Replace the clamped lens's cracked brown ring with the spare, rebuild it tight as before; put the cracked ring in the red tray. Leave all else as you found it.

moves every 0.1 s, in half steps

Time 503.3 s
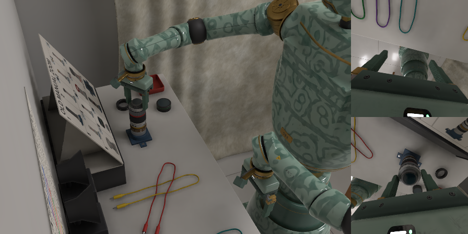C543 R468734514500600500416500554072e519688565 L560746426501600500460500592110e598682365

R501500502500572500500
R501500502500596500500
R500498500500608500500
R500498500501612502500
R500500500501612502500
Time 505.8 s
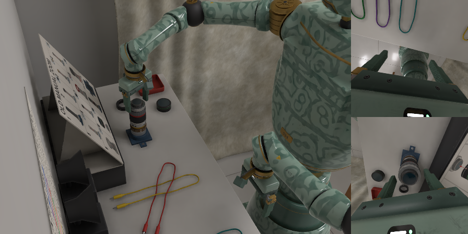C543 R468734514500600501426501433073e516672568 L560746426500600500460500592110e598682365

R502498499498604501460
R502498499498566501460
R501500502500520500460
R501498502500484500490
R501498502500462500490
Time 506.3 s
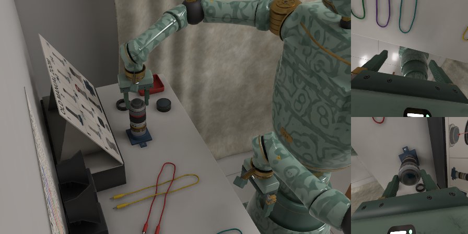C543 R468734514500600500403500474057e516671568 L560746426500600500460500592110e598682365

R501498502500430500490
R501498502500402500500
R501498502500392500500
R501498502502390499500
R501498502502388499500
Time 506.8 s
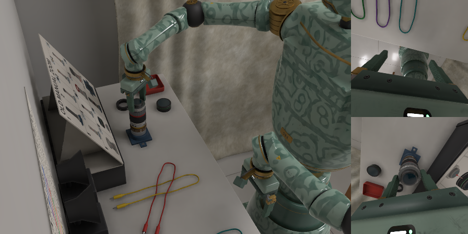C543 R468734514500600500457500410057e516674568 L560746426500600500460500592110e598682365

R500498500502388499500
R500498500500388500500
R500498500501386502500
R500498500501386502500
R500498500500390500500
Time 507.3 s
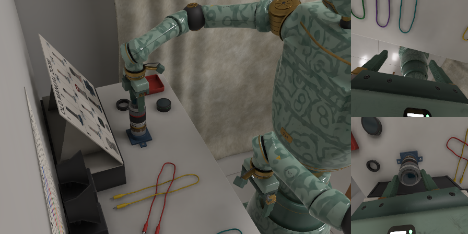C543 R468734514500600500556500417057e517677568 L560746426500600500460500592110e598682365

R500498500502388499500
R500498500500388500500
R500498500500388500500
R500498500500388500500
R502498499500388500500
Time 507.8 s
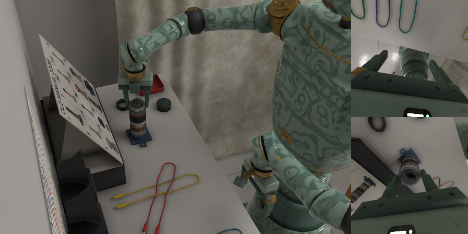C543 R468734514500600500600500505057e518680567 L560746426500600500460500592110e598682365

R502498499500388500500
R502498499500388500500
R502498499500388500500
R502498499500388500500
R502498499500388500500
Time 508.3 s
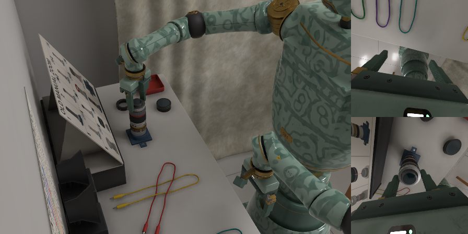C543 R468734514500600500556500583057e518684567 L560746426501600500460500592110e598682365

R502498499500388500500
R503498500500388500500
R503498500500388500500
R503498500500388500500
R503498500502388499500
